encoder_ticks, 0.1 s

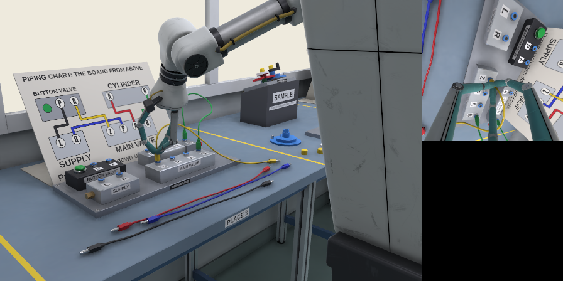R joints 97 44 -121 103 62 -56 79, 689 -238 886, 40 -5 -91, 91 -11 41, 0, tips 0 -1 196, 7 5 198, -8 5 198. Torso joints 385. Base. Camera -70 268 1187, 71 -64 -29, -67 -75 1
3153,2553,673,3220,2748,1413,2945,0,0,-1,196,7,5,198,-8,5,198,385,0,0,2048

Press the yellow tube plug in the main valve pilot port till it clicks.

3141,2545,668,3208,2752,1417,2942,11,0,8,193,-12,-7,190,12,-6,189,385,0,0,2048
